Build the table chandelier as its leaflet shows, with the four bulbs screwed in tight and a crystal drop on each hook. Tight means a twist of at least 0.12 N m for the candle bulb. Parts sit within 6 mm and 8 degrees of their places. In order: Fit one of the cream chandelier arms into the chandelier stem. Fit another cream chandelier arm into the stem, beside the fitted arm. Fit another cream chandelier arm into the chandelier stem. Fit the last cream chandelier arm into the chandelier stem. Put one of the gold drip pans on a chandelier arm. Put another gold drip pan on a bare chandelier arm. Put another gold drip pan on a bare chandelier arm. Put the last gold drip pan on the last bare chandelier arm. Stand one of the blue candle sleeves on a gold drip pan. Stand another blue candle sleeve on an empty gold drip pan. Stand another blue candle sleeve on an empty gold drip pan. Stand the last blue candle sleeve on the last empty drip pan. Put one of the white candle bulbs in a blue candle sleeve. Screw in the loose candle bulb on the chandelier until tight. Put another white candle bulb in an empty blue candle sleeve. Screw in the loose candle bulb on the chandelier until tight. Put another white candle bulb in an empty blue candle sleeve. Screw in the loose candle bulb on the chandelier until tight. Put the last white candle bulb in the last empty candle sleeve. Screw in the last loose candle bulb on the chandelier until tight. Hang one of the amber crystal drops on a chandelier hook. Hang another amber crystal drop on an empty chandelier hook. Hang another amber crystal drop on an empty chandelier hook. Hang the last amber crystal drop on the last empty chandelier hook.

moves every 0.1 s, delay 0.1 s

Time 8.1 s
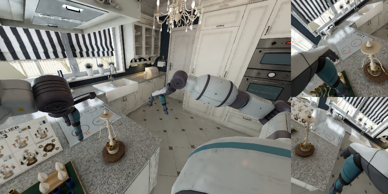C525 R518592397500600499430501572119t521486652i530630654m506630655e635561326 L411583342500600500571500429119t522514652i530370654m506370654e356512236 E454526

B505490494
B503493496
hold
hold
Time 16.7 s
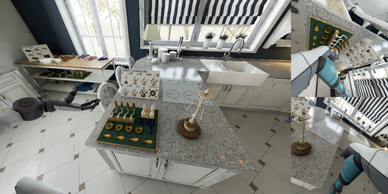C539 R648587296499600500525500597119t521486652i530630654m506630655e649557159 L404592377553471579444417507119t521514652i530370654m506370654e319558232 E513540

L481502516469478459500
L483503515469478460500
L486505513470478460500
L490506511471478461500
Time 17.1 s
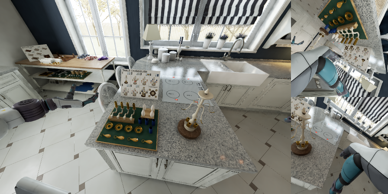C539 R648587296499600500525500597119t521486652i530630654m506630655e649557160 L395594384513493599407466510119t521514652i530370654m506370654e319558233 E513540

L494508508471478462500
L498509505471479464500
L502512501472480465500
L505514496472480467500
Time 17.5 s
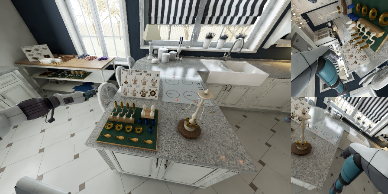C539 R648587296499600500525500597119t521486652i530630654m506630655e649557160 L393600387491535593402516484119t521514652i530370654m506370654e319558236 E513540

L507515492472480469500
L508516488472481471500
L507518485472481473500
L505519483473481476500
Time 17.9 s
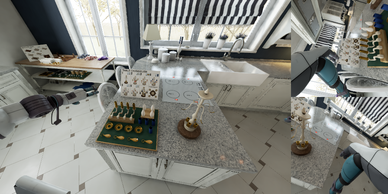C539 R648587296499600500525500597119t521486652i530630654m506630655e649557160 L396608381491573568424539448119t522514652i530370654m506370654e319557238 E513540

L500518481474481480500
L495518480476481484500
L489516480478482488500e500501496
L485515481480483491500
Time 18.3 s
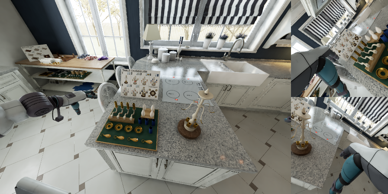C539 R648587296499600500525500597119t521486652i530630654m506630655e649557159 L393617371497594533453528416119t522514652i530370654m506370654e319556237 E513540

L482512482483484493500
L481510483485486495500
L480510484487488497500
L481508486489489498500e501502495
